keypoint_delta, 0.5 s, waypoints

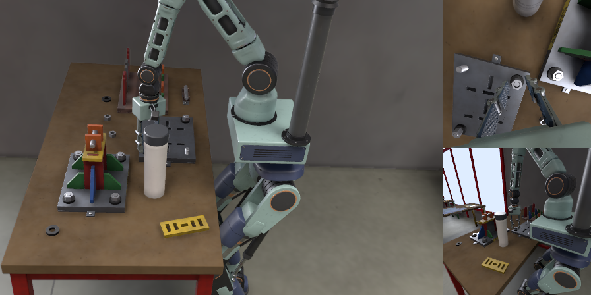R -153 1035 1494, -1 100 0, -82 0 -58, 44. Base. Camera 1839, 6 56 82, 99 -10 0

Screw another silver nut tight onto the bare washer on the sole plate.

R500500500475500482525500518 B500500500
